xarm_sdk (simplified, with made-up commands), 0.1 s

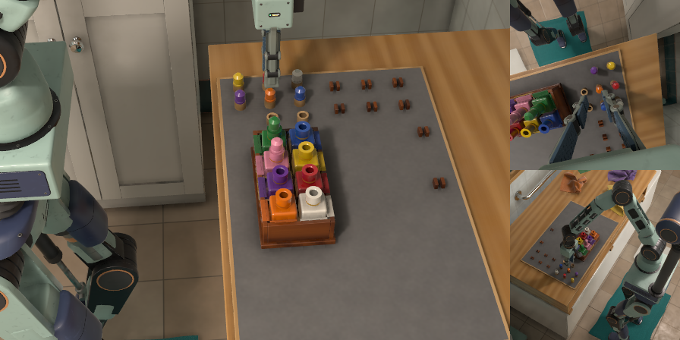R 435 175 111, 0 -1 -100, -1 100 -1, 33. Base. Camera 333 -857 1037, 5 65 -76, 100 -8 0
arm.set_servo_cartesian([435.4, 175.5, 111.0, -179.5, 0.1, -179.6])
arm.set_gripper_position(202)
base.move(0.0, 0.0, 0.0)

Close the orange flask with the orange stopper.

arm.set_servo_cartesian([436.0, 187.9, 87.0, -179.8, 0.4, -179.6])
